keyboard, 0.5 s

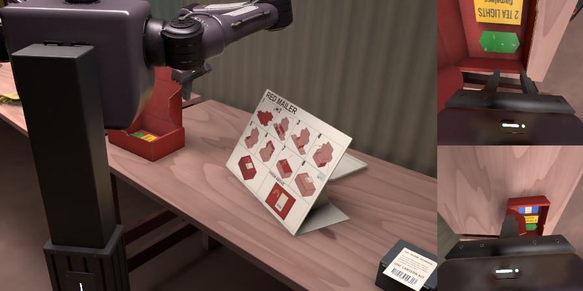R -107 502 1378, -9 98 19, -65 9 -76, 0. L -396 631 1482, 0 100 0, -65 0 -76, 44. Base. Camera 724, 0 45 89, 100 -1 0

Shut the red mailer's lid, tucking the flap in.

R> d29 r71 w79 k9 e1 l4 L> x1
